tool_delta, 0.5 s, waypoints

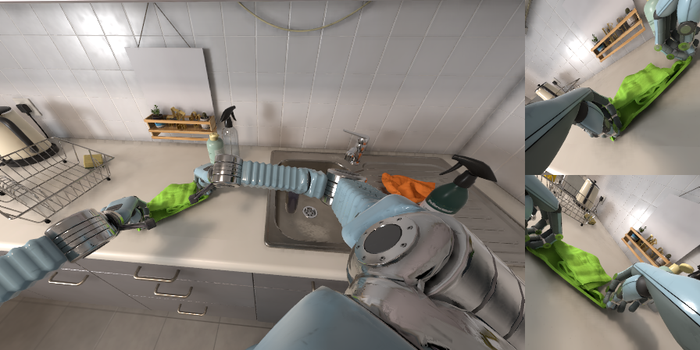R -194 445 432, 0 100 0, -63 0 78, 0, tips 16 82 123, 24 89 127, 6 88 127, -11 90 123, -28 93 106. L -371 463 317, 0 100 0, 44 0 -90, 0, tips 16 -78 126, 25 -89 127, 7 -90 127, -11 -90 122, -28 -93 106. Camera 480, 0 65 76, 100 0 0

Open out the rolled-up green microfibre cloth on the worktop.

R502501486500501502507t501490503i501512500m501514501r500514500l499515502 L500500501500500500500t501488495i497508497m499505498r500500500l500500500
